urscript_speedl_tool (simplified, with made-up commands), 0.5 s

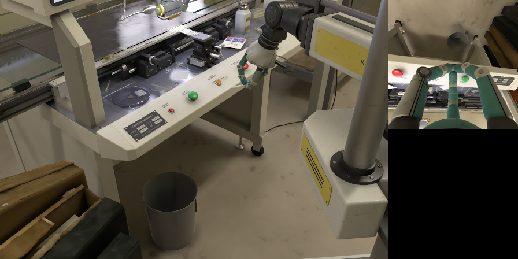R 151 587 1073, -30 94 19, -85 -17 -50, 5, tips 0 -10 145, 9 6 145, -9 5 144. Camera 1432, -2 58 82, 100 3 0

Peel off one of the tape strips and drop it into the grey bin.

speedl(in_tool([0.002, -0.002, 0.005, 0.00, 0.00, 0.00]), a=5)
rq_move(248)
set_thumb([0.000, 0.000, 0.000])
set_index([0.000, 0.000, 0.000])
set_middle([0.000, 0.000, 0.000])
